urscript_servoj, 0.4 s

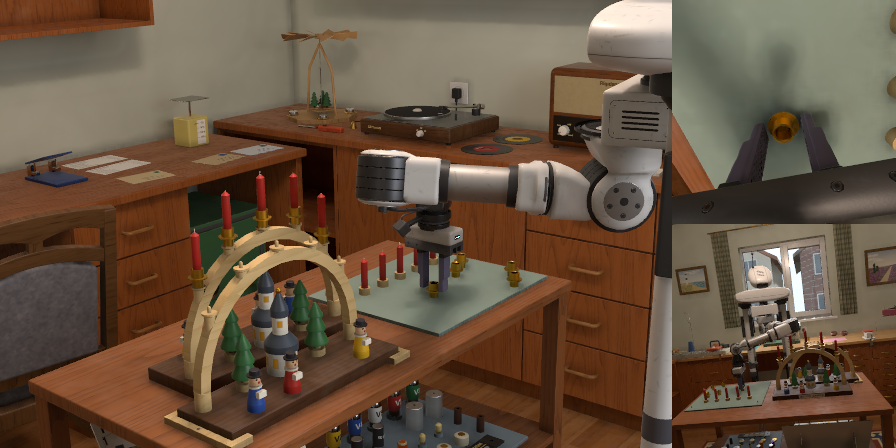R joints -30 95 102 114 90 78 17, 644 -195 37, 0 1 -100, 98 -18 0, 36. Torso joints 635. Base. Camera -143 1484 706, 50 -82 -28, -86 -51 -3
servoj([-0.5186, 1.6589, 1.7749, 1.9831, 1.5689, 1.3575, 0.2923])
rq_move(172)
set_torso([0.635])
set_base([0.000, 0.000, 0.0000])

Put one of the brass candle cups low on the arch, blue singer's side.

rq_move(255)
